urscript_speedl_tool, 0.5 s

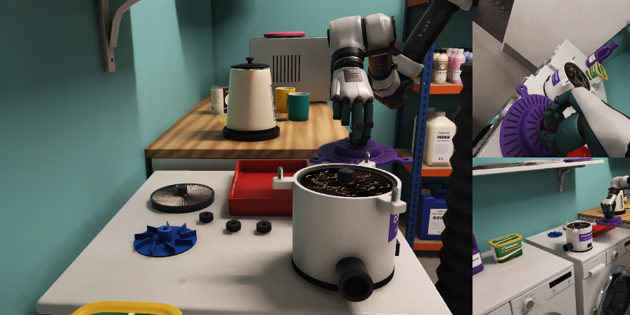R 240 201 808, 0 100 -1, -9 0 -100, 22, tips 15 27 124, 24 63 126, 6 64 125, -10 42 56, -22 42 51. Base. Camera 354, -1 28 96, 100 3 0

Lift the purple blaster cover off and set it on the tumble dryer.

speedl(in_tool([0.007, 0.081, 0.171, 0.00, -0.01, 0.27]), a=5)
rq_move(237)
set_thumb([0.000, 0.000, 0.000])
set_index([0.000, 0.000, 0.000])
set_middle([0.000, 0.000, 0.000])
set_ring([0.000, 0.000, 0.000])
set_little([0.000, 0.000, 0.000])
set_base([0.000, 0.000, 0.000])
